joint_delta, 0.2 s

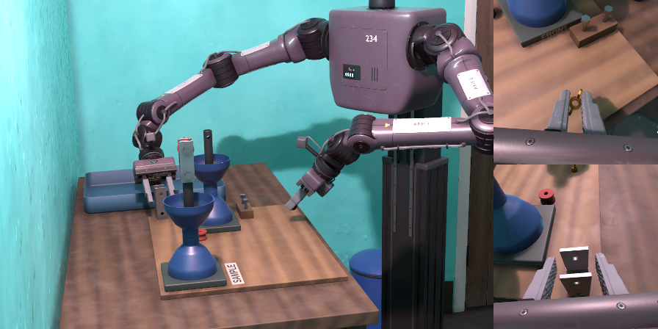R joints 61 54 -76 62 -44 35 -143, 623 -280 67, 34 71 -61, 90 -43 0, 48. L joints 42 49 -69 117 -43 -21 -118, 419 3 65, 25 -61 -75, -93 -38 0, 14. Torso joints 777. Base. Camera 1782 1336 683, -65 -72 -26, -73 68 -3

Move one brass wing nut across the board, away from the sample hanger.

R500499500499500500500500 L485495489491523493479493
